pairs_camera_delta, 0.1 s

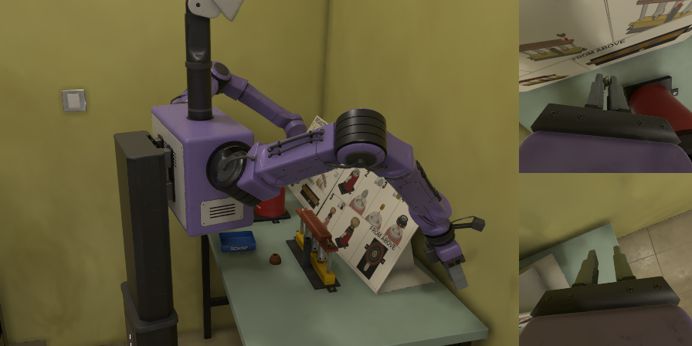R 477 256 1248, 43 83 34, 4 36 -93, 30. L 140 23 1953, 7 92 38, -26 39 -88, 13. Base. Camera 814, 1 -93 -36

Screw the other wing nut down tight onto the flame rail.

R: position x=+0 y=+0 z=+0 | L: position x=+41 y=-10 z=-56 rotation rx=+1.7 ry=-3.1 rz=-6.6 grip=-13 | base forward=+0 left=+0 turn_left=+0.0
